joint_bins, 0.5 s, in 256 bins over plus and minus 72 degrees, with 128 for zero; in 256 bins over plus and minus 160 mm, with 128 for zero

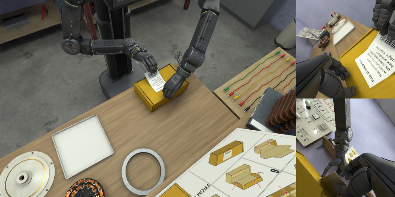R joints -5 26 -52 118 95 55 -99, 427 -68 113, 87 -7 -49, 49 14 86, 20, tips 13 22 104, 18 54 105, 3 56 105, -11 56 102, -23 59 92. L joints 84 12 -110 68 117 -36 -43, 553 -64 90, 4 0 -100, -12 99 -1, 24, tips 15 -22 104, 17 -57 105, 3 -59 105, -10 -60 102, -23 -62 92. Torso joints 752. Base. Camera 812 -419 778, -36 32 -88, 57 82 6

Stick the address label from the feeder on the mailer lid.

126 129 127 128 125 129 130 18 128 132 128 128 123 128 128 123 128 128 122 128 128 121 128 128 128 128 128 128 128 128 83 128 128 128 128 128 128 128 128 128 128 128 128 128 128 128 128 128 128 128
